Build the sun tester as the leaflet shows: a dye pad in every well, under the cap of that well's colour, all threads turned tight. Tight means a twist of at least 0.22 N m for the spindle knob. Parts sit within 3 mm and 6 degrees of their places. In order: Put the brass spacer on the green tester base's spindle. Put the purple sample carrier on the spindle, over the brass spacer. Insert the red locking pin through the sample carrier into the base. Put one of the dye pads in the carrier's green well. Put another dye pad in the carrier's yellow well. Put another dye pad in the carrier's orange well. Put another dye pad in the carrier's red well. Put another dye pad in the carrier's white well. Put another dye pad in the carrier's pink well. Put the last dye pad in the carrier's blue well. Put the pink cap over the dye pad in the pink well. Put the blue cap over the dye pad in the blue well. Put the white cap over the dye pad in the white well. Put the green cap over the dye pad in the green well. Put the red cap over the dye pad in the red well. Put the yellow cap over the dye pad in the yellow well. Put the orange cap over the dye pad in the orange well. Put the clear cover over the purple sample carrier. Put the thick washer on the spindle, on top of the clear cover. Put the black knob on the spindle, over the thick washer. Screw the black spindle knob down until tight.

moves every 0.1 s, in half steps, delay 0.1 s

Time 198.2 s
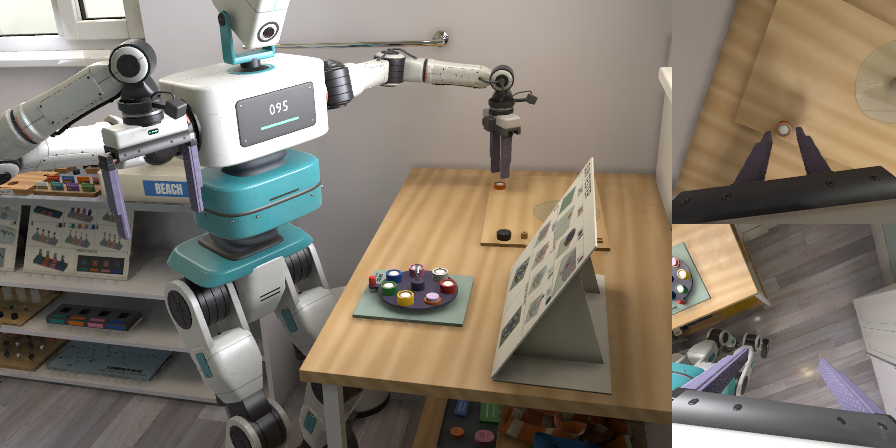C522 R421610529500600500428500430128e354576530 L602671727500600500530500405044e529594739

hold
L500500500
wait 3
L500512500
L500524500
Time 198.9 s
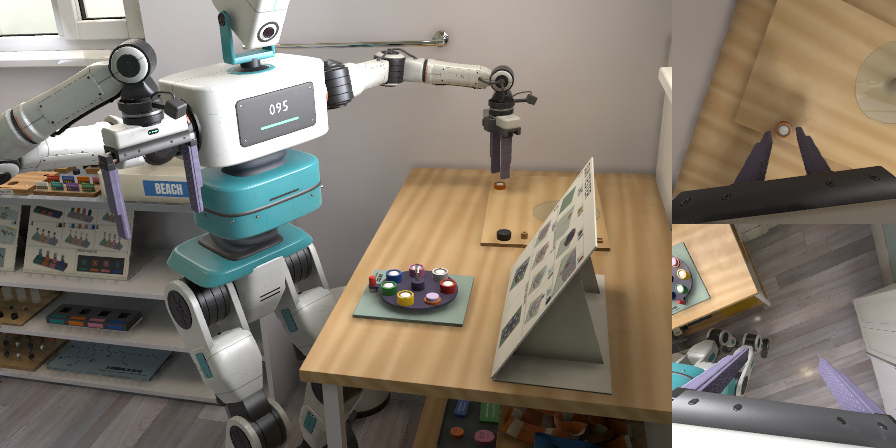C522 R421610529500600500428500430128e354576530 L602671727500600500530500405044e529594739

L500530500
L500528500
L500522500
L500516500e507508497
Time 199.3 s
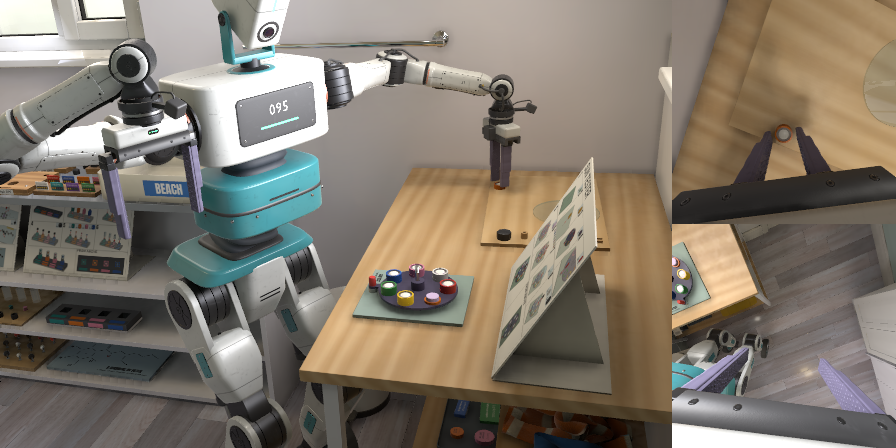C522 R421610529500600500428500430128e354576530 L602678727500600500530500405044e530594739

L500510500
L500506500
hold
hold
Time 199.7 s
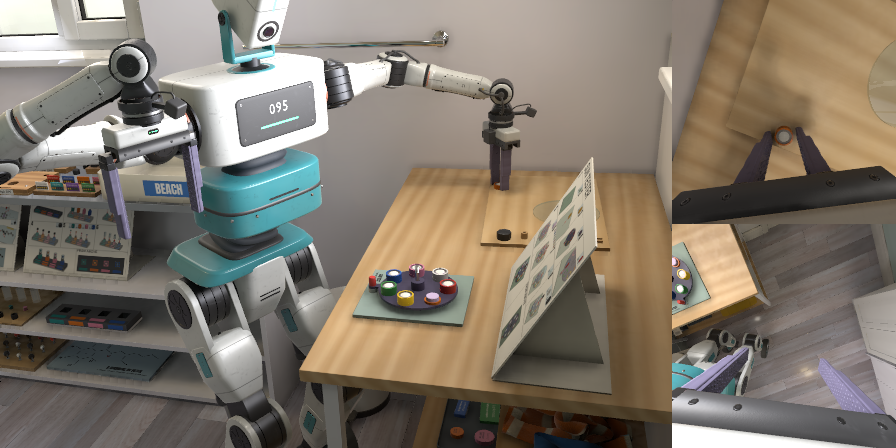C522 R421610529500600500428500430128e354576530 L602680727500600500530500405044e530595738

L500500500500500500479
hold
hold
hold
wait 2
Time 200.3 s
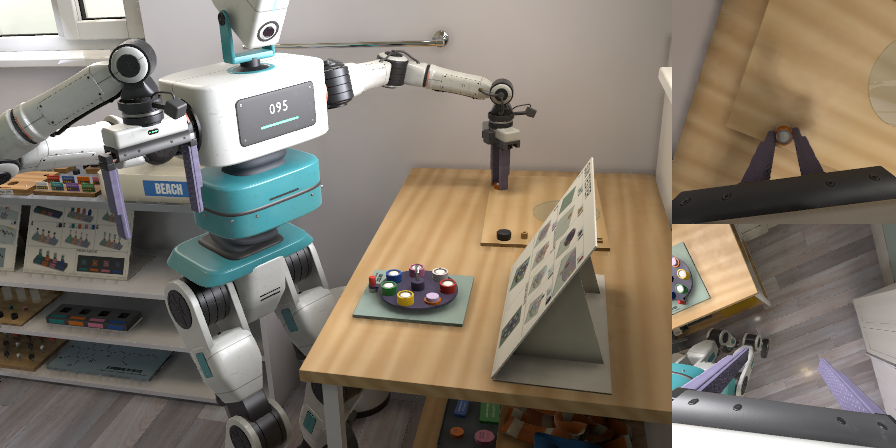C522 R421610529500600500428500430128e354576530 L602680727500600500530500405032e530595738

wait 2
L499482494
L496464488
L486458470
L478458450
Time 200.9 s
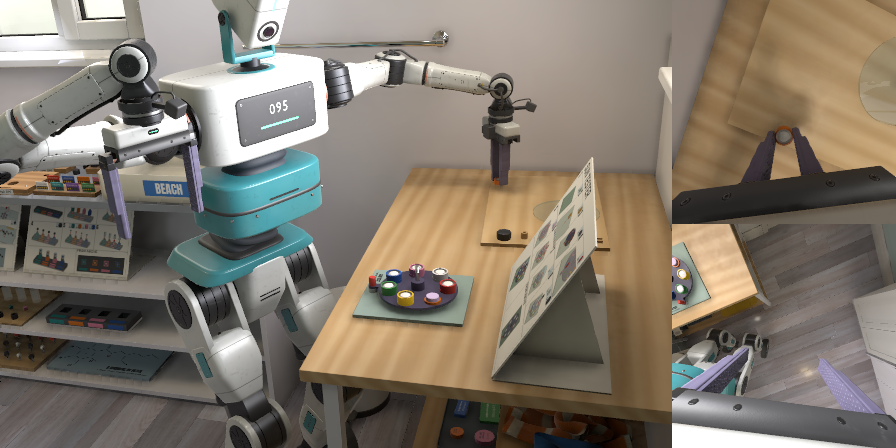C522 R421610529500600500428500430128e354576530 L601673723500600500530500405032e528594740

L470468428501502503500e490502505
L464478412499504502500e496504502
L463488407e504502498
L461496406499502502500e510498495
